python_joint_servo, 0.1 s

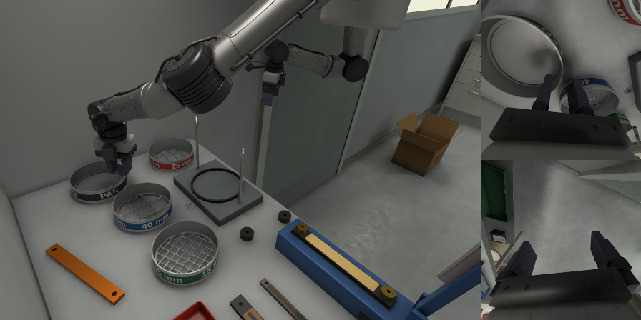R joints -15 15 -30 127 6 -106 34, 239 -140 167, 0 0 -100, 0 -100 0, 94. L joints 42 35 -64 55 60 -65 -57, 547 368 82, 0 0 -100, -97 -26 0, 30. Torso joints 581. Base. Camera 25 907 593, 24 -79 -56, -94 -33 6
right.servo_j([-0.259, 0.270, -0.520, 2.216, 0.101, -1.855, 0.601])
right.gripper.move(0.094)
left.servo_j([0.726, 0.614, -1.109, 0.960, 1.048, -1.135, -1.003])
left.gripper.move(0.030)
torso.move(0.581)
base.move(0.000, 0.000, 0.000)

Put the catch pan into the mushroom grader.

left.servo_j([0.725, 0.615, -1.109, 0.966, 1.043, -1.136, -0.994])
